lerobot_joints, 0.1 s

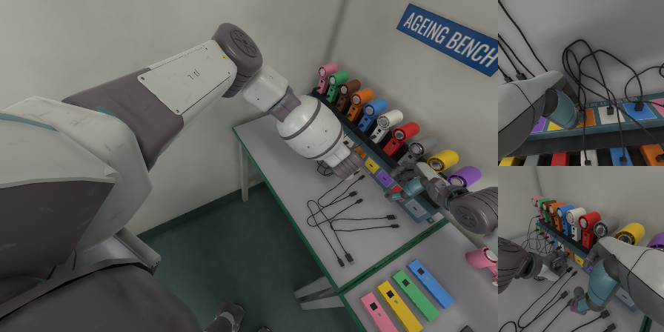R joints 47 55 -58 110 44 -42 65, 644 -150 136, 0 50 -86, 100 1 0, 32, tips 24 22 136, 24 94 138, 9 55 93. L joints 89 17 -124 86 21 -42 -67, 781 -34 48, 97 -18 -18, 21 14 97, 0, tips 22 -49 152, 24 -70 154, 9 -55 78. Torso joints 554. Base. Camera 105 40 743, 48 31 -82, 54 -84 0
{"right_j1.pos": 47.4, "right_j2.pos": 55.0, "right_j3.pos": -57.8, "right_j4.pos": 110.3, "right_j5.pos": 44.5, "right_j6.pos": -42.0, "right_j7.pos": 64.6, "right_grip.pos": 27, "right_thumb_x.pos": 23.8, "right_thumb_y.pos": 22.0, "right_thumb_z.pos": 136.4, "right_index_x.pos": 23.7, "right_index_y.pos": 94.5, "right_index_z.pos": 138.1, "right_middle_x.pos": 8.8, "right_middle_y.pos": 54.8, "right_middle_z.pos": 93.0, "left_j1.pos": 89.3, "left_j2.pos": 17.4, "left_j3.pos": -124.2, "left_j4.pos": 86.2, "left_j5.pos": 21.2, "left_j6.pos": -41.8, "left_j7.pos": -67.2, "left_grip.pos": 0, "left_thumb_x.pos": 21.8, "left_thumb_y.pos": -49.0, "left_thumb_z.pos": 152.2, "left_index_x.pos": 24.4, "left_index_y.pos": -70.3, "left_index_z.pos": 154.4, "left_middle_x.pos": 9.0, "left_middle_y.pos": -55.4, "left_middle_z.pos": 78.2, "t1.pos": 554.1, "forward.pos": 0.0, "left.pos": 0.0, "turn_left.pos": 0.0}

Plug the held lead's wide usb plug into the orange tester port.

{"right_j1.pos": 47.5, "right_j2.pos": 55.0, "right_j3.pos": -57.9, "right_j4.pos": 109.9, "right_j5.pos": 44.9, "right_j6.pos": -41.8, "right_j7.pos": 64.3, "right_grip.pos": 27, "right_thumb_x.pos": 23.6, "right_thumb_y.pos": 22.2, "right_thumb_z.pos": 136.1, "right_index_x.pos": 23.6, "right_index_y.pos": 94.5, "right_index_z.pos": 138.0, "right_middle_x.pos": 8.8, "right_middle_y.pos": 55.1, "right_middle_z.pos": 92.8, "left_j1.pos": 89.3, "left_j2.pos": 16.3, "left_j3.pos": -124.6, "left_j4.pos": 84.5, "left_j5.pos": 21.8, "left_j6.pos": -41.5, "left_j7.pos": -68.2, "left_grip.pos": 0, "left_thumb_x.pos": 27.3, "left_thumb_y.pos": -82.8, "left_thumb_z.pos": 136.6, "left_index_x.pos": 31.4, "left_index_y.pos": -36.0, "left_index_z.pos": 136.8, "left_middle_x.pos": 8.9, "left_middle_y.pos": -55.4, "left_middle_z.pos": 78.1, "t1.pos": 554.3, "forward.pos": 0.1, "left.pos": -0.1, "turn_left.pos": 0.0}
